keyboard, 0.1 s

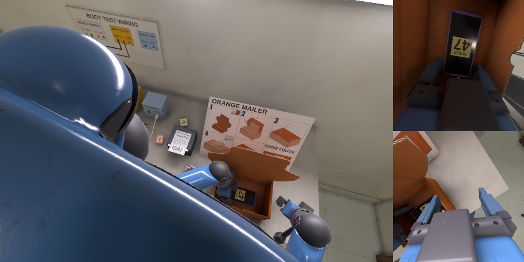R 356 724 89, 28 91 31, 75 0 -67, 94. L 158 839 178, 33 94 -10, -28 0 -96, 81. Base. Camera 1680, 1 87 50, 100 -1 0

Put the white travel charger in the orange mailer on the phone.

L> r9
